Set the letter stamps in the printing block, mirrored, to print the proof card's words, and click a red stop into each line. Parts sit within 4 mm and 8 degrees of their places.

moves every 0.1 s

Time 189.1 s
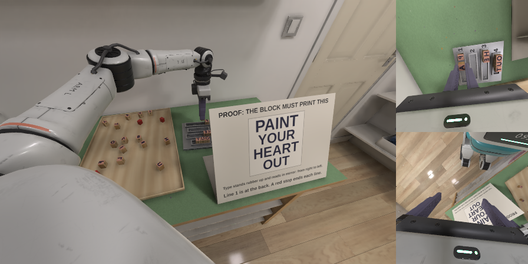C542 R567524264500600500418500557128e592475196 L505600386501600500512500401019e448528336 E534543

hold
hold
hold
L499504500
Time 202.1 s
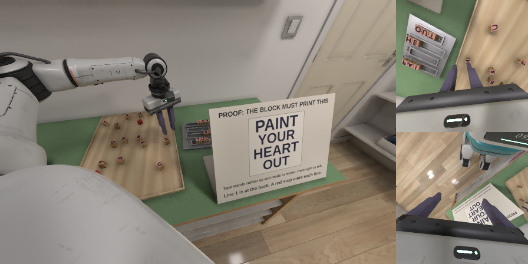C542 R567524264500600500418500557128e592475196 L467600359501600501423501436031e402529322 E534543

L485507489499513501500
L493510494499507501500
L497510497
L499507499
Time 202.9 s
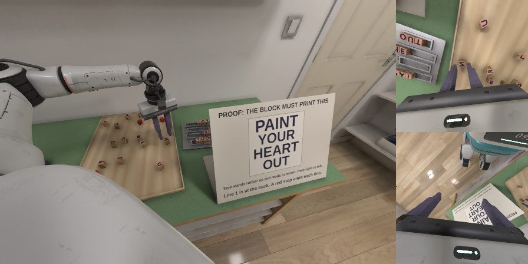C542 R567524264500600500418500557128e592475196 L463604357500600500418500443031e398531320 E534543

hold
hold
L501505499
L501510498
L501513499
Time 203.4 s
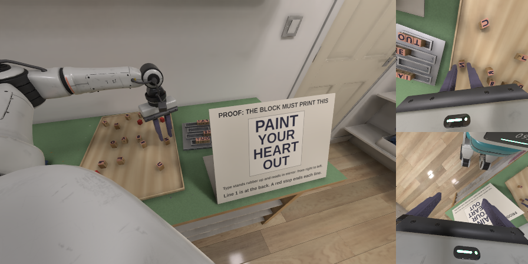C542 R567524264500600500418500557128e592475196 L464607356500600500418500443031e398532320 E534543

L501513500
L500511500
L499506500500500500469
L500502500
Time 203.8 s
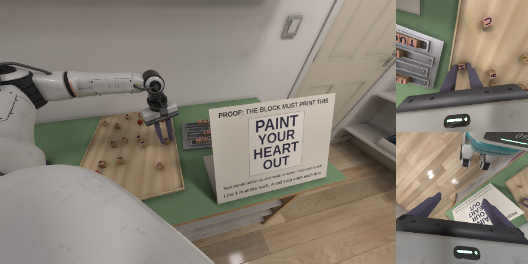C542 R567524264500600500418500557128e592475196 L464611356500600500418500443031e399533320 E534543

L500501500
hold
hold
hold
L500499500
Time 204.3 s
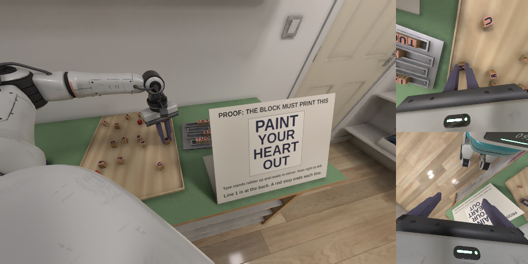C542 R567524264500600500418500557128e592475196 L464611356500600500418500443019e399533320 E534543

L500491500
L500482500
L500476499
L501474500500499500500
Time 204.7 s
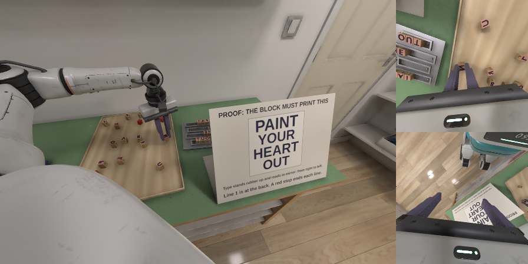C542 R567524264500600500418500557128e592475196 L464604356500600500418500443019e398532320 E534543

L506478506500494500500
L514484513500487500500e515488510
L525490523499474500500
L535493533500464500500
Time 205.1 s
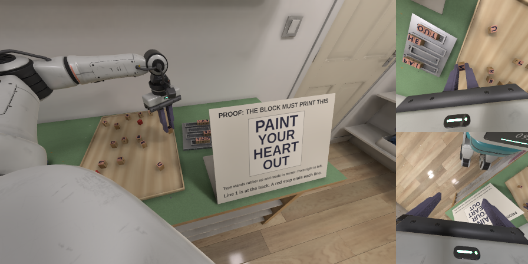C542 R567524264500600500418500557128e592475196 L470597362500600500432500427019e405527324 E534543

L540497537500460500500
L540499537501460499500
L536500534501463499500
L531500530502468499500
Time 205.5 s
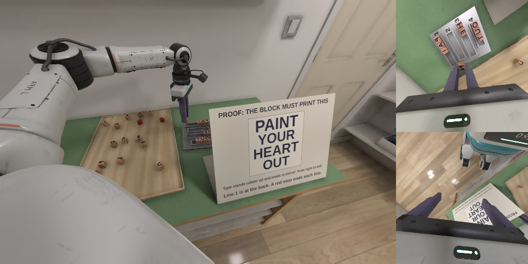C542 R567524264500600500418500557128e592475196 L487596377500600499484499401019e427525333 E534543

L523502522502476500500e532496506
L516505515501483500500
L509508509501491499500
L503511504501496500500
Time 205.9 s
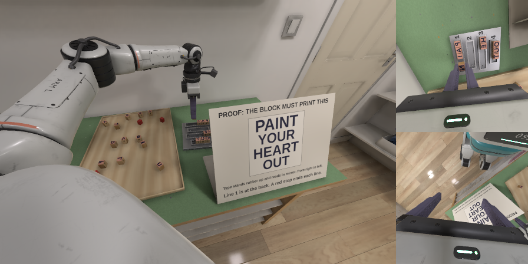C542 R567524264500600500418500557128e592475196 L494598384500600500511500401019e438524335 E534543

L500508502
L501505501500500500500
hold
L500501500
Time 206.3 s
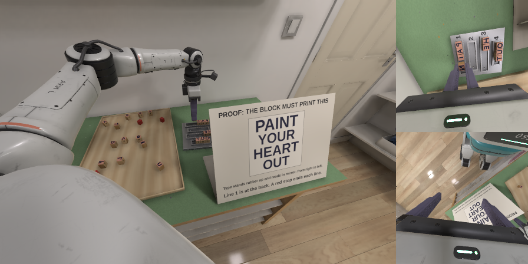C542 R567524264500600500418500557128e592475196 L495600384500600500513500401019e438526335 E534543

hold
hold
L500504500
L500508500
L500511500
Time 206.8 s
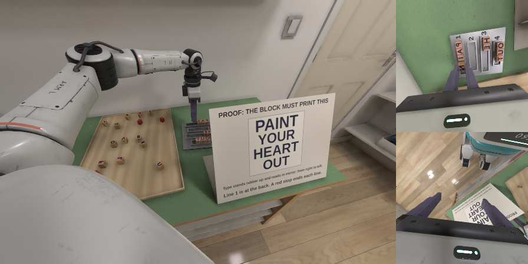C542 R567524264500600500418500557128e592475196 L495602384500600500512500401019e438526335 E534543

L500512500
L500511500
L501510500
L502508500
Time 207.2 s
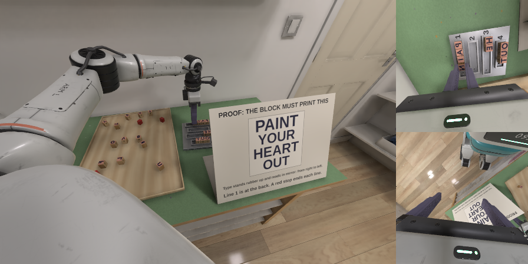C542 R567524264500600500418500557128e592475196 L495607384500600500512500401019e439528335 E534543

L502507500
L502505500
L501503500
hold
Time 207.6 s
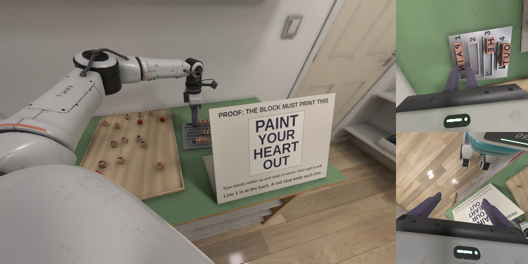C542 R567524264500600500418500557128e592475196 L496609384500600500512500401019e440529336 E534543

L500501500
hold
hold
L500501500500500500512
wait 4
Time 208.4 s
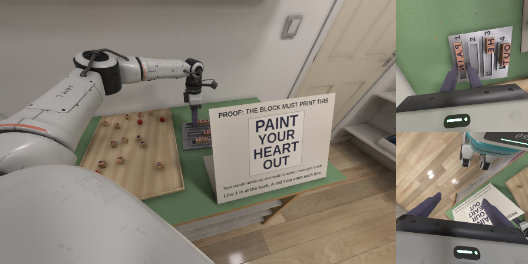C542 R567524264500600500418500557128e592475196 L496609384500600500512500401031e440529336 E534543

hold
L500497500
L500492500
L500487500
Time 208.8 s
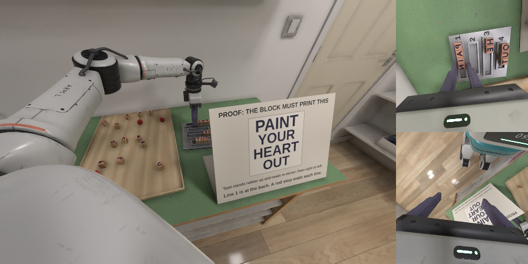C542 R567524264500600500418500557128e592475196 L496607384500600500512500401031e439529336 E534543

L500484500
L495484500500498500500
L486486500500494500500
L470490499500486500500
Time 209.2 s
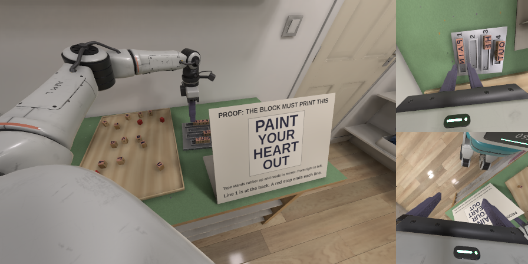C542 R567524264500600500418500557128e592475196 L491601384500600501519501402031e436526335 E534543

L453493499499476500500
L442496499499470499500
L439498498500469499500
L438500498500470500500
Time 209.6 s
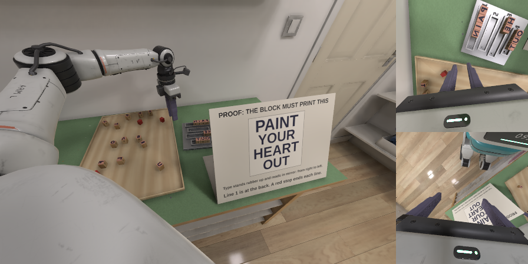C542 R567524264500600500418500557128e592475196 L466599384501600501559500419031e417526330 E534543

L439501498499470501500
L439501498499469500500e465504480
L439500498499469500500
L439500498500470500500
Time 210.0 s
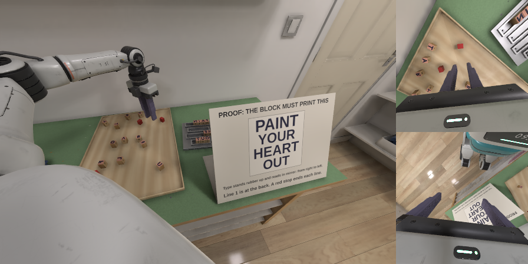C542 R567524264500600500418500557128e592475196 L443599383501600500586499450031e400529321 E534543

L439500499500470501500
L439500499499469501500
L440500498499469501500
L444500498500472501500
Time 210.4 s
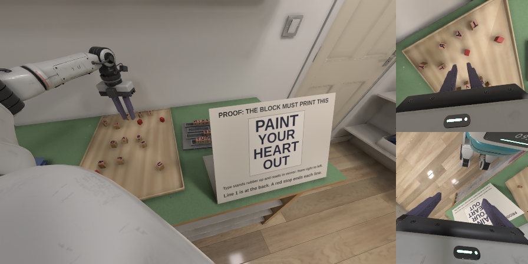C542 R567524264500600500418500557128e592475196 L413599383501600500600499500031e390534312 E534543

L449500499500475501500
L459502499500480500500
L471504500500486500500
L482507500500491501500
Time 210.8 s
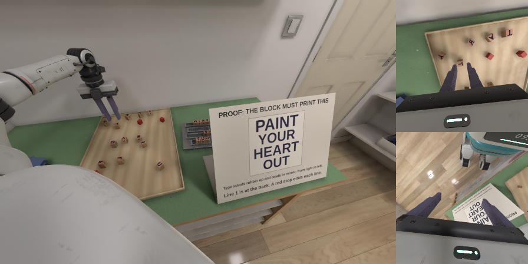C542 R567524264500600500418500557128e592475196 L397600383501600500596499527031e386536308 E534543

L491510500500495501500
L496510500
L499507500
L501504500
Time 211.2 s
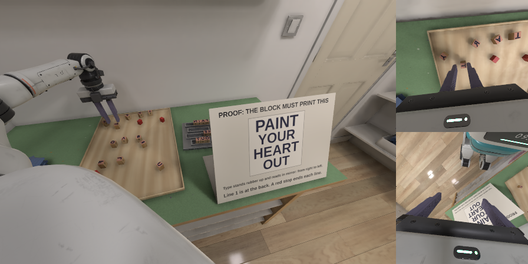C542 R567524264500600500418500557128e592475196 L396604383500600500596500529031e386536308 E534543

hold
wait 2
L501499501
L501498502
L502498502500501500500
